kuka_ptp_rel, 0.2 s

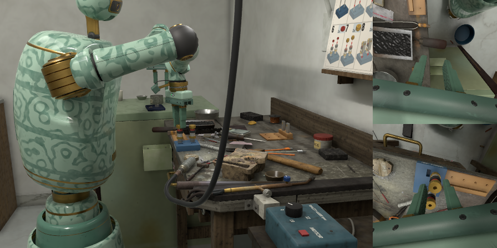R joints 120 -5 -103 99 -102 88 -140, 381 93 91, 1 -1 -100, -58 82 -1, 31. L joints 142 88 -99 144 -115 135 -85, 300 332 197, -1 0 -100, -100 8 1, 32. Torso joints 218. Base. Camera 431 -1193 376, -2 98 -22, 100 1 -2

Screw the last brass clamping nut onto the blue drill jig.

R: PTP_REL {A1 -0.09, A2 0.12, A3 0.09, A4 0.34, A5 -0.49, A6 0.02, A7 3.60}
